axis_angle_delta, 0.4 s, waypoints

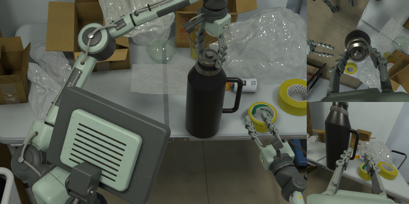R 668 -62 172, 49 87 0, 87 -49 0, 41. L 650 124 332, 0 0 -100, 5 100 0, 63. Camera -211 -504 1356, 46 46 -76, 70 -72 -1

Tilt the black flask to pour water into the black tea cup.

right position: 2.8 5.3 0.0; rotation: -0.72 -0.36 -0.59 0.1
left position: -0.1 0.1 0.1; rotation: 0.00 0.00 1.00 14.5; gripper: 5.0
